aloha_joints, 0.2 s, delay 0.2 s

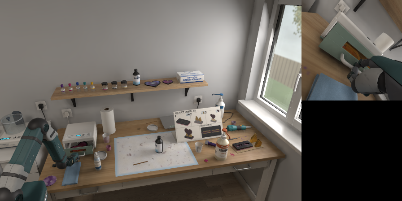R joints -72 52 117 -44 0, 217 546 11, 9 30 -95, 29 90 31, 0, tips 32 78 94, 29 111 121, 5 40 64. Torso joints 611. Base. Camera 597 -737 1121, 13 89 -45, 99 -15 -2
[-1.264, 0.907, 2.041, -0.771, 0.005, 0.00, 0.032, 0.078, 0.094, 0.029, 0.111, 0.121, 0.005, 0.040, 0.064, 0.611, 0.000, 0.000, 0.000]

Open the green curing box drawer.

[-1.213, 0.816, 2.266, -0.832, 0.000, 0.00, 0.032, 0.078, 0.094, 0.028, 0.108, 0.122, 0.005, 0.040, 0.064, 0.610, 0.000, 0.000, 0.000]
